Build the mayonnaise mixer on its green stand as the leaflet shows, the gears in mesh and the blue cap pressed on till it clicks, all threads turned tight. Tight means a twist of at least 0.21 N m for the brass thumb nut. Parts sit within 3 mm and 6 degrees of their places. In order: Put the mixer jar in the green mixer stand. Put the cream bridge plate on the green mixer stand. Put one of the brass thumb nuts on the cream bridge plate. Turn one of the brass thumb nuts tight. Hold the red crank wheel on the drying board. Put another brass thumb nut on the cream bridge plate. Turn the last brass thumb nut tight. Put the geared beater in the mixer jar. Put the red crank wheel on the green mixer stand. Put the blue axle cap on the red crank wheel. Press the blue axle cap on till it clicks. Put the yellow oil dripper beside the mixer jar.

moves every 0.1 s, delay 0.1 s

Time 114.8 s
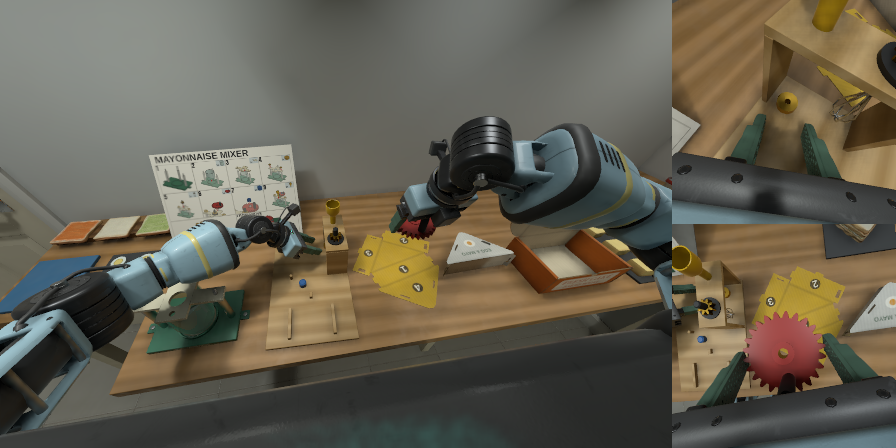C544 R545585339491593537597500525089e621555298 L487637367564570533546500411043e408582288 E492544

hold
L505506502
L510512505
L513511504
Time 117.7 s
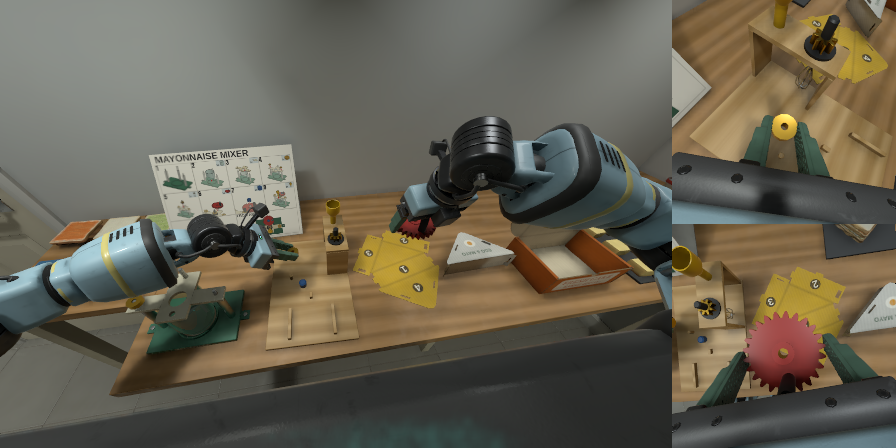C544 R545585339491593537597500525089e621555298 L470618344562570536550500413027e379569272 E492544

L467475466499499500500
L468474466499499500500
L467475466500499500500
L467475466500499500500
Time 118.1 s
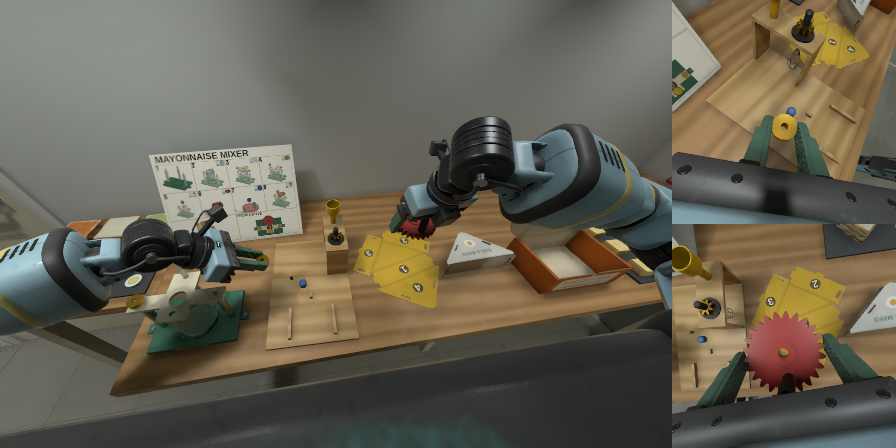C544 R545585339491593537597500525089e621555298 L455607329561570537552500414027e366562255 E492544

L467475466499499500500
L467476466499499499500
L467480467500499499500
L470486470500499500500
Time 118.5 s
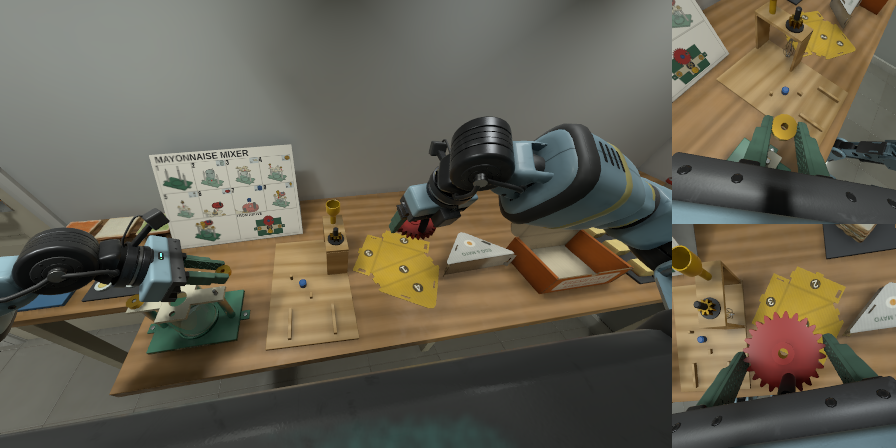C544 R545585339491593537597500525089e621555298 L439596313561570539554500416027e358554234 E492544

L481501480
L492513492
L498513499
hold
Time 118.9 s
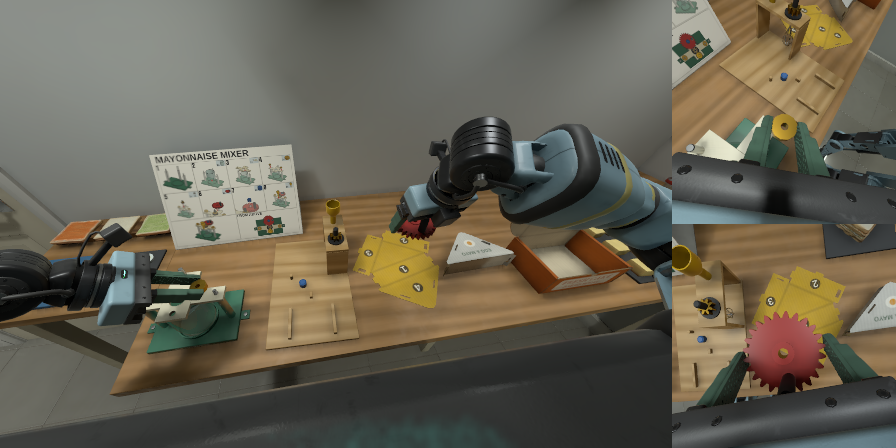C544 R545585339491593537597500524089e621555298 L436599309561570538554500416027e357552226 E492544

hold
hold
L500503507500499500500
L500507514
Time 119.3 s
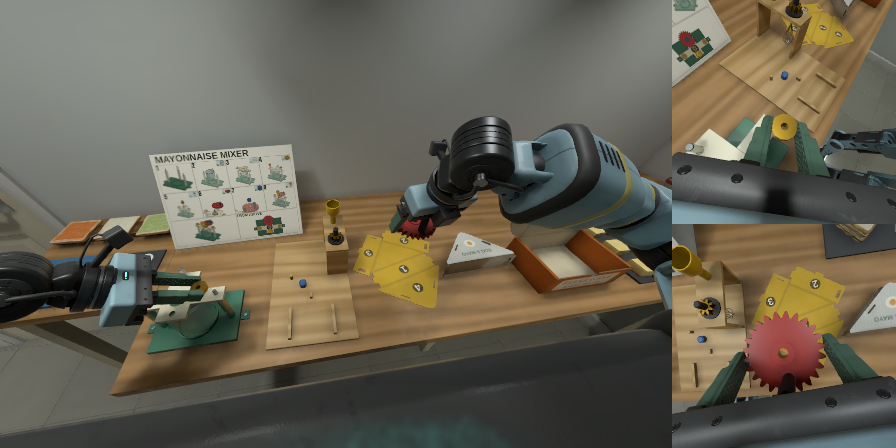C544 R545585339491593537597500524089e621555299 L435600310560570539554500416027e357553227 E492544

L500512515
L500515511
L500516505
L499514501500499499500
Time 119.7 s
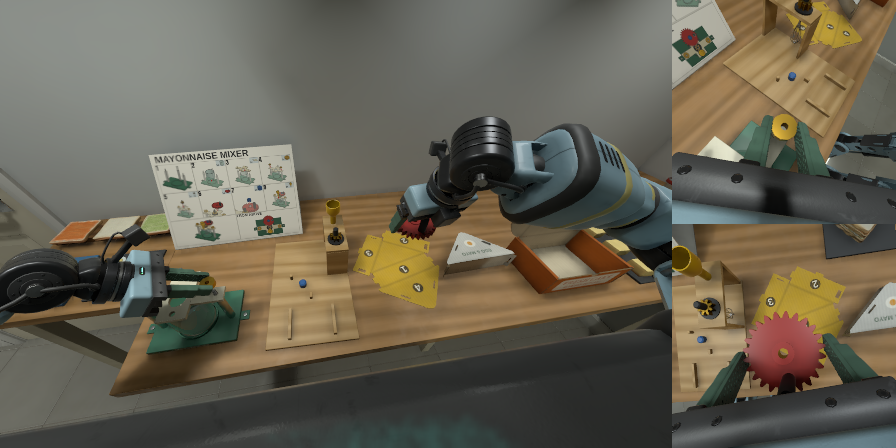C544 R545585339491593537597500524089e621555298 L435606315560570539554499416027e358556231 E492544

L500508500
hold
hold
hold
L500501500
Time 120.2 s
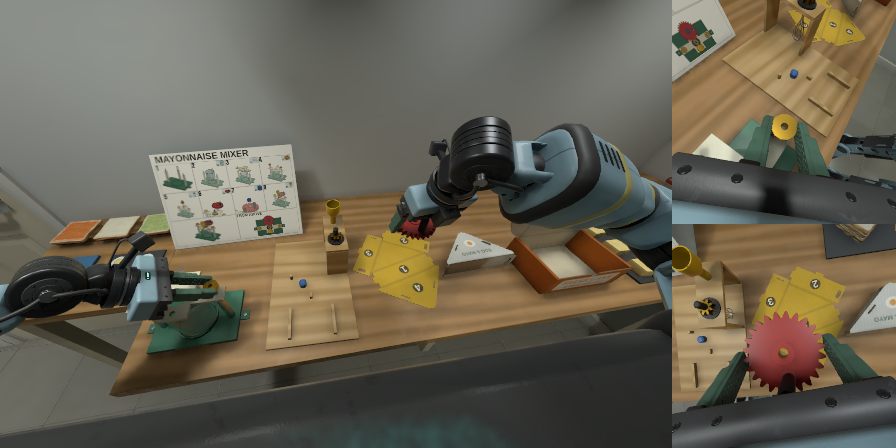C544 R545585339491593537597500524089e621555298 L435608315561569539555499417027e358556231 E492544

L500503500501501501500
L500504500
L500505500
L500505500e501499503
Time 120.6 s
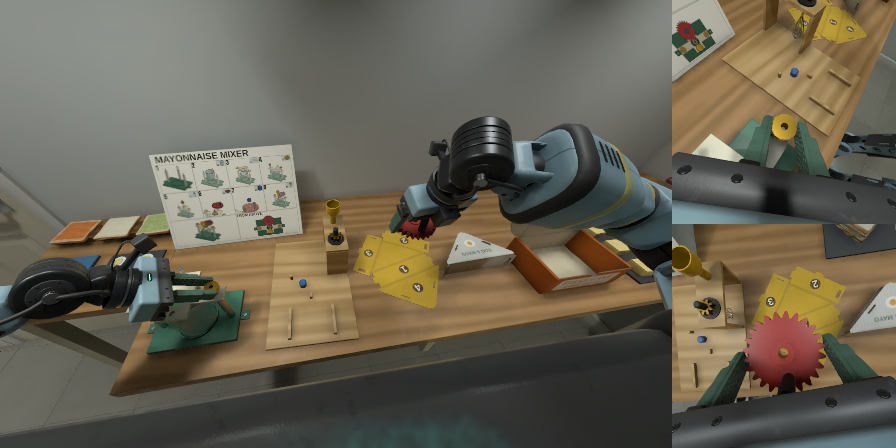C544 R545585339491593537597500524089e621555298 L435610315560570539554500416027e358557232 E492544

L500505500e501499503
L500504501e500500502
L500505500
L500504500
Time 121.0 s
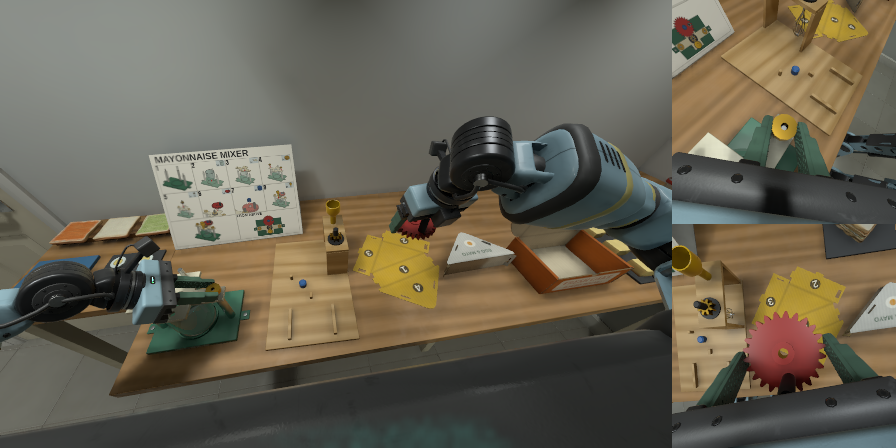C544 R545585339491593537597500524089e621555298 L436612315560569539554500416027e358556232 E492544

L500500500
hold
hold
R500500500
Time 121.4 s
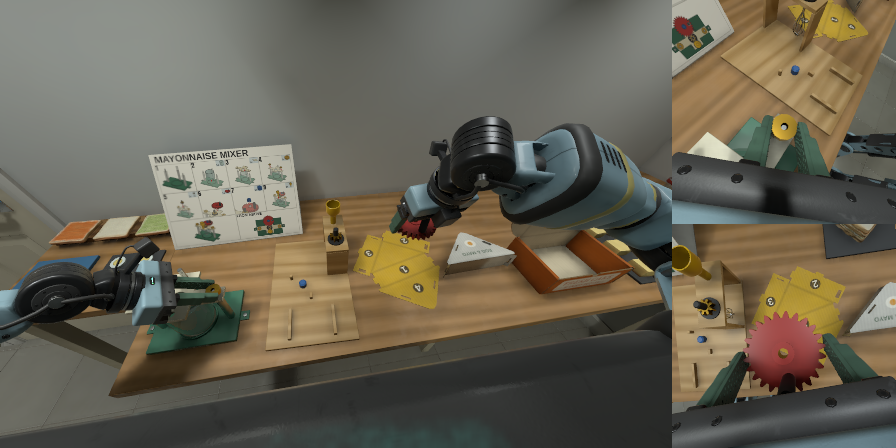C544 R545585339491593537597500524089e621555298 L436612315560570539554500416027e358556232 E492544

hold
hold
L500500500500500500517
hold
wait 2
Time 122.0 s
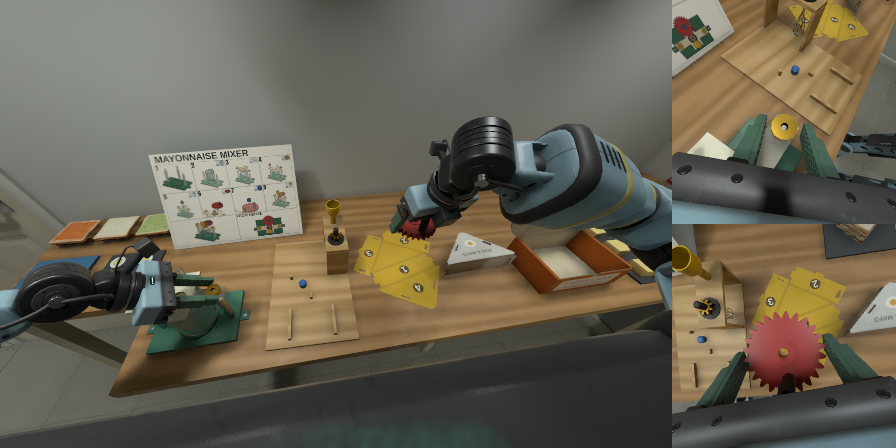C544 R545585339491593537597500524089e621555298 L436612315560570539554500416044e358556232 E492544

L500500500499500501500
L500501500497500504500
L501502500495500508500
L502502499493501511500
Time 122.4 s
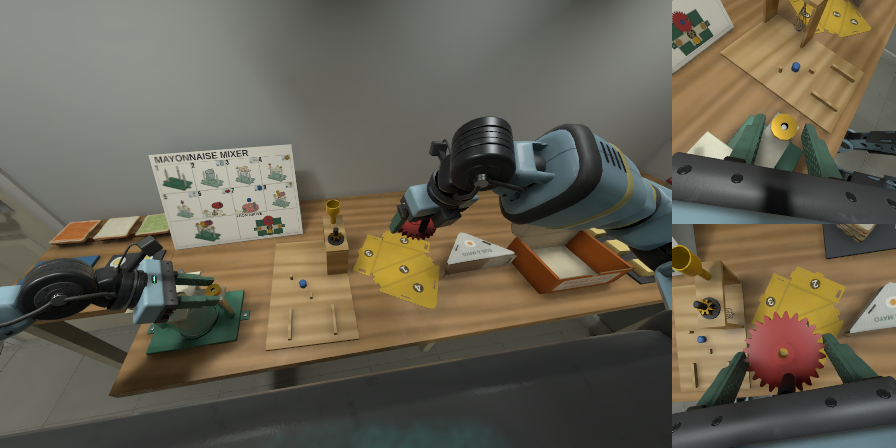C544 R545585339491593537597500524089e621555298 L436612315554576535554500416044e359556234 E492544

L502502498491501514500
L501502498490500515500
L500502498490500515500
L500502498490500516500
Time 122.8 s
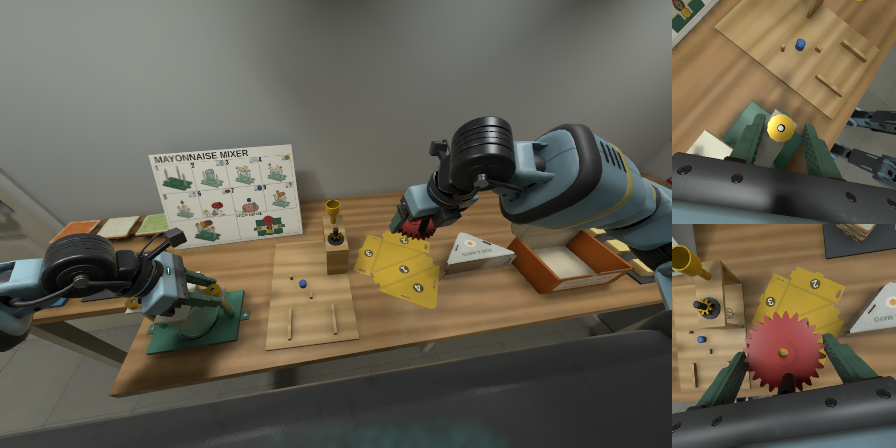C544 R545585339491593537597500524089e621555298 L436613314539589524554499416044e361557245 E492544

L501502498490500516500
L501501498490500516500
L500501498490500515500
L500500498491500515500e516493530
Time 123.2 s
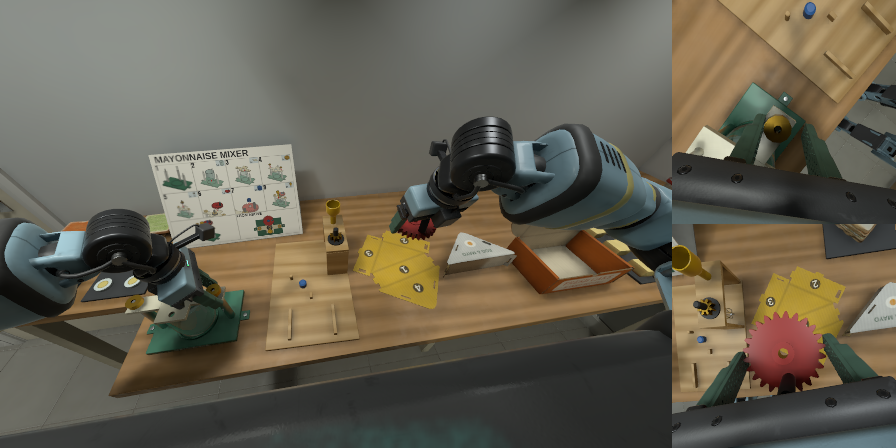C544 R545585339491593537597500524089e621555298 L437613313516598510554499416044e367556259 E492544

L500500498492500513500
L501499499494500510500
L501500499495500507500
hold
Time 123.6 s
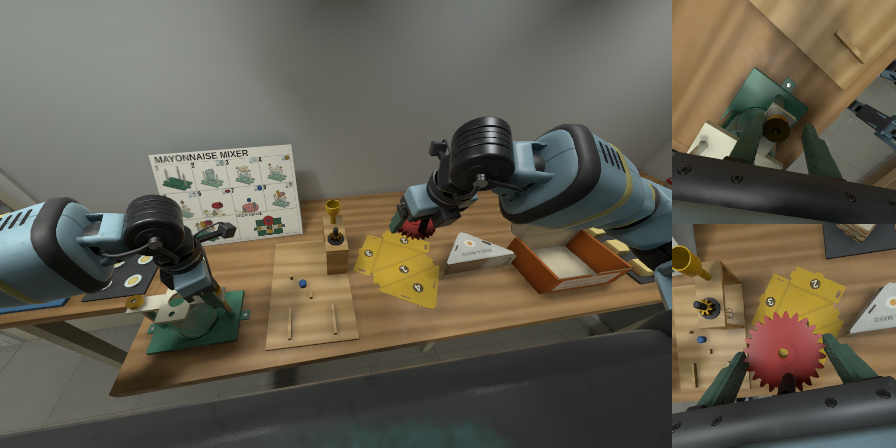C544 R545585339491593537597500524089e621555298 L437613313500600500554500416045e373554268 E492544

hold
L500500499500501500480
hold
hold
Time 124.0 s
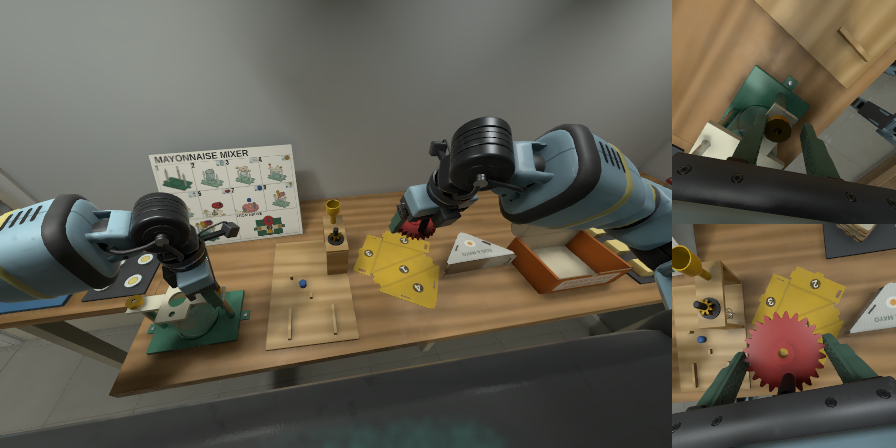C544 R545585339491593536597500525089e621555298 L436613314499600501554501416030e374554268 E492544

hold
L505500492499501499500
L505500492499516499500
L505500492498538499500
